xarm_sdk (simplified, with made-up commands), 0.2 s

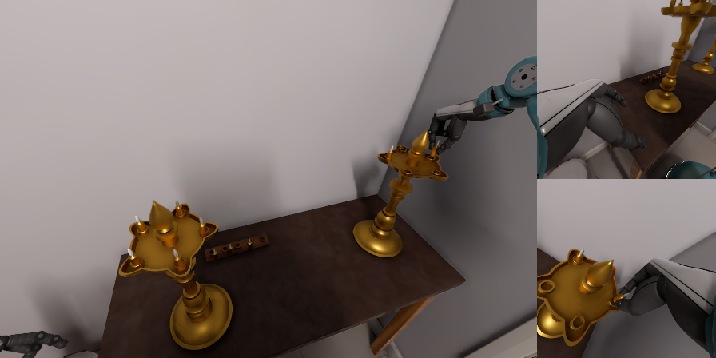R 500 -601 355, 0 0 -100, 99 -13 0, 1, tips 15 34 124, 17 57 125, 6 45 63. L 362 315 149, -18 -65 -74, -96 26 0, 48, tips 15 -4 125, 15 -90 126, 6 -44 74. Base. Head -18 38. Camera 145 -27 652, 75 -24 -62, -31 -95 0
right.set_servo_cartesian([500.3, -601.0, 354.9, 179.9, 0.0, 82.4])
right.set_gripper_position(12)
right.move_thumb(15.2, 34.3, 124.3)
right.move_index(16.6, 56.6, 125.4)
right.move_middle(6.5, 44.7, 62.8)
left.set_servo_cartesian([361.6, 315.3, 149.1, 179.7, -42.1, -105.1])
left.set_gripper_position(422)
left.move_thumb(15.2, -4.1, 124.6)
left.move_index(15.2, -89.6, 125.7)
left.move_middle(6.3, -43.9, 74.3)
base.move(0.0, 0.0, 0.0)
head.move(-17.9, 38.0)

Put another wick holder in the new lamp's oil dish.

right.set_servo_cartesian([500.0, -601.9, 348.9, 179.9, 0.0, 82.4])
right.set_gripper_position(0)
right.move_thumb(18.2, 45.3, 121.3)
right.move_index(17.6, 46.6, 122.4)
right.move_middle(6.5, 44.8, 62.7)
left.set_servo_cartesian([361.6, 315.1, 149.2, 179.7, -42.0, -105.1])
left.set_gripper_position(423)
left.move_thumb(15.1, -4.2, 124.6)
left.move_index(15.2, -89.8, 125.7)
left.move_middle(6.3, -43.9, 74.5)
